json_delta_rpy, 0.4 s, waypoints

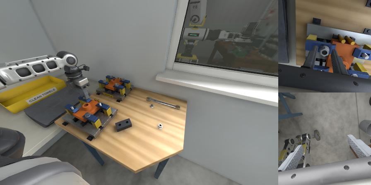R 269 -419 206, 0 0 -100, -7 -100 0, 110. L 353 499 113, 0 0 -100, -4 -100 0, 34. Base. Camera 118 37 455, 71 34 -61, 43 -90 0

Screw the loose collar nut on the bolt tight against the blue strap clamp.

{"left": {"position": {"x": -0.1, "y": -0.1, "z": -0.2}, "rotation": {"roll": 0.0, "pitch": 0.0, "yaw": 51.8}}, "base": {"forward": -0.2, "left": 0.0, "turn_left": 0.0}}
